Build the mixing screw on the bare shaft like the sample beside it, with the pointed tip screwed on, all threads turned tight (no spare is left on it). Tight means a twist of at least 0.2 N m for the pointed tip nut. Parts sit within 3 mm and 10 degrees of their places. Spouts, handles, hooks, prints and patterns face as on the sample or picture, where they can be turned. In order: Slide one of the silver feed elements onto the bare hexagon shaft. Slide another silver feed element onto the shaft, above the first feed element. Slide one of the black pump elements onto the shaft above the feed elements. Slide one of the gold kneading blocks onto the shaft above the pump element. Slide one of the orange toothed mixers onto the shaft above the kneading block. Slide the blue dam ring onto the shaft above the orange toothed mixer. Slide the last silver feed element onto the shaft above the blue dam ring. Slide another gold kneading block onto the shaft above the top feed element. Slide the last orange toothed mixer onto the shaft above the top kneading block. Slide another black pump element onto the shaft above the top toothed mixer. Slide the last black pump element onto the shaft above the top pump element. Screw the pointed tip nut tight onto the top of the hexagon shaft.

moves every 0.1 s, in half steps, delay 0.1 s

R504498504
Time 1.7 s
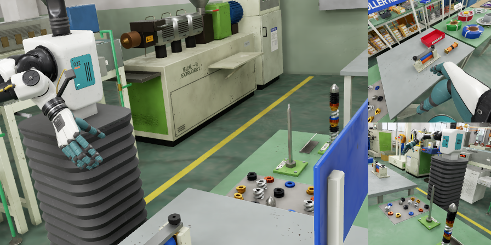C519 R432600506565573520505522403096t515488623i521606624m504606625r487607622l472604602e324563500

Rm500498500
Ri498500500m500481499r500489501l500498501
R504498501i496500500m500456485r500458494l502476507
Ri495500500m502444462r502436467l506446496
Rm502457456r503448447l507438468
Ri498500500m502481468r502476454l504461454
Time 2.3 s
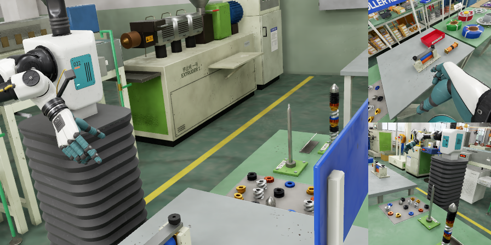C519 R432600506565573520505523403077t515488623i517605624m505554601r488551604l476565606e324562500

Rm501495486r501496475l502487462
Rm500499493r500500493l500501483
Rm500500495
R504490504r500500498
R504476504l501500499e499480501
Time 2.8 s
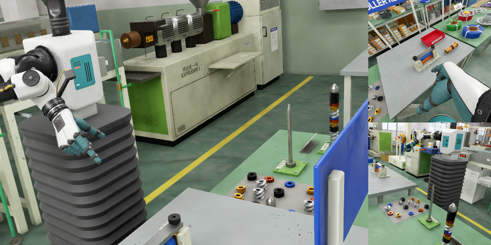C519 R432600506565573520505523403072t515488623i516605624m506543575r490540568l478539561e324562500

R504460504e497468503
R504450501e496460504
R504458501e496464504
R506472503e497472503
hold
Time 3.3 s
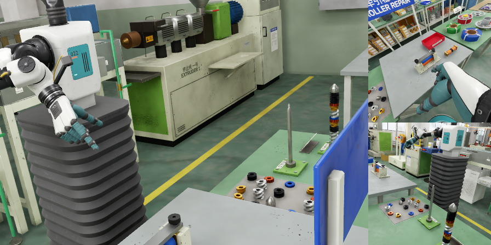C519 R432590506566573520505522403072t515488623i516605624m506544574r490540566l479539560e324557501

hold
hold
hold
hold
B501501501
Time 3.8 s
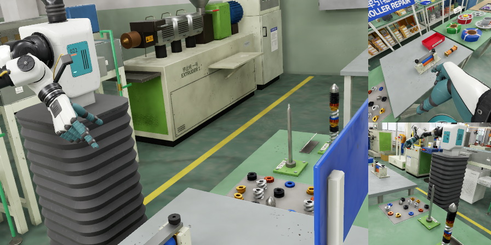C519 R432590506566573520505523403072t515488623i516605624m506544574r490540566l479539560e324556501

B503506508
B507515519
B511525531
B515535542
B518543552
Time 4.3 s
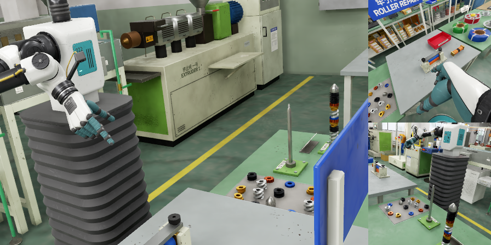C519 R448590514564573526513523403072t515488623i516605624m506544574r490540566l479539560e343558501

B521550562
B524556569
B525561574
B526564578
B525565580
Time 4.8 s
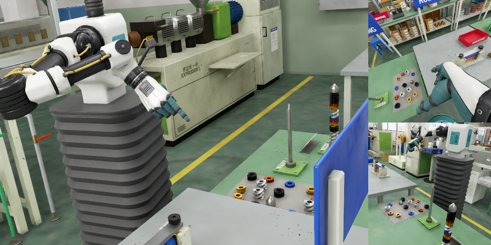C519 R498590549555573540536523410072t515488623i516605624m506544574r490540566l479539560e397557509

R500496506 B526566581
B525563578
B524560574
B522555568
B521549561
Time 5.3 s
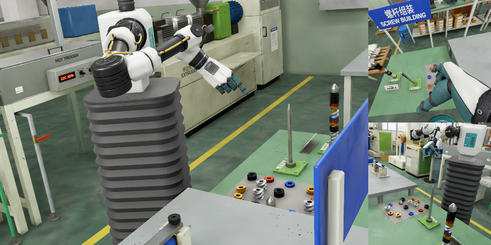C519 R536590595543573553558523422072t515488623i516605624m506544574r490540566l479539560e444556527

B518542552
B515534541
B511525530
B506514518
hold
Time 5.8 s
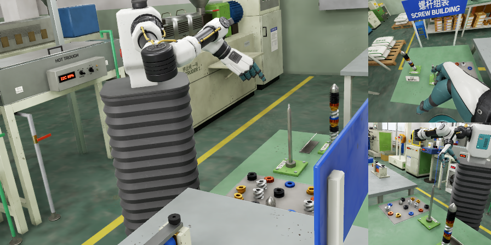C519 R554590628534573559569522432072t515488623i516605624m506544574r490540566l479539560e476555549

hold
hold
hold
hold
hold
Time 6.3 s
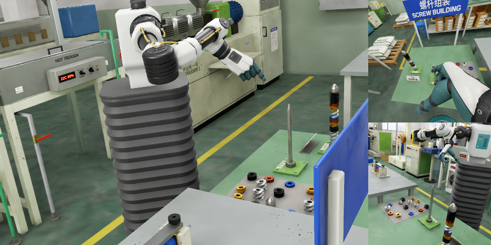C519 R553589628534573559570523432072t515488623i516605624m506544574r490540566l479539560e478556551

hold
hold
hold
hold
R500498508503500500500
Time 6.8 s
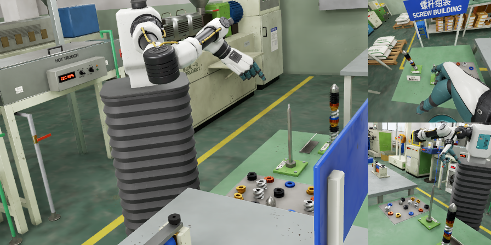C519 R554589628534573559570523432072t515488623i516605624m506544574r490540566l479539560e478556551

R498498517507500501500
R497496527516500504500
R494496536523502505500
R493496543531504507500
R488494551540504510500
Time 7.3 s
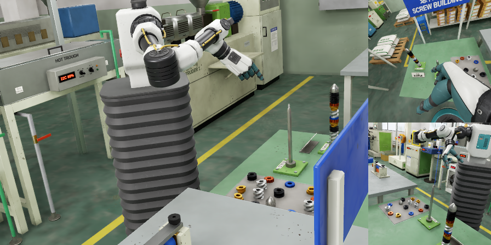C519 R552589633533565568568533435072t515488623i516605624m506544574r490540566l479539560e478558551

R487488559547504511500
R484482564556506513500
R484476567563508517500
R483468566569510523500
R484460564575512528500
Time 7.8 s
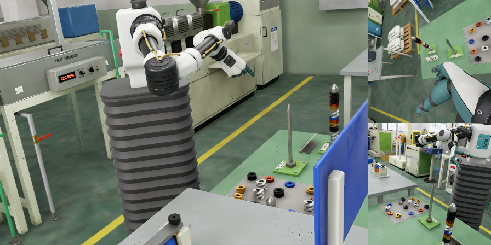C519 R548583651532525591557572460072t515488623i516605624m506544574r490540566l479539560e477566553

R485452560582514532500
R489444553586516536500
R493436540592518542500
R500432527598518547500
R509432511600518551500
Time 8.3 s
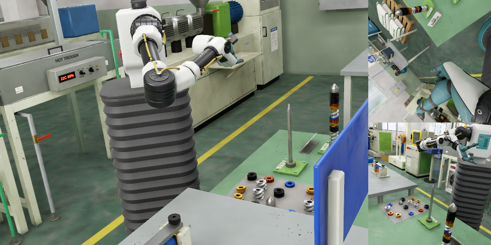C519 R546568661546472584528594516072t515488623i516605624m506544574r490540566l479539560e474575556

R517432494604520555500
R525436476609520559500
R530446459613520561500
R536460443613520561500
R538476429616520561500
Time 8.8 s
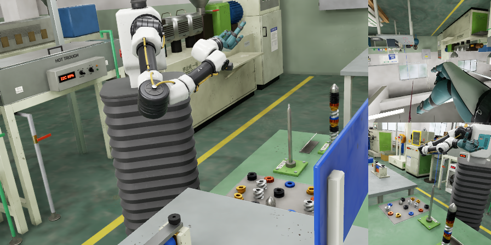C519 R552552652580447529499546589072t515488623i516605624m506544574r490540566l479539560e467584560

R542494416620520559500e455558540
R540514406620522556500e454554541
R536534402620524553500e453544539
R529554398618528549500e452538540
R520572396618532546500e452536540
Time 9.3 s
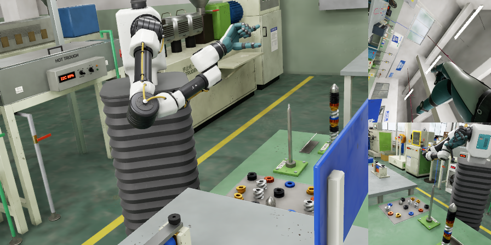C519 R563557625597496476518447583072t515488623i516605624m506544574r490540566l479539560e457595567

R509588399613536539500
R498602405609540535500
R485612410603544533500
R471616419597546530500
R460616431587550526500
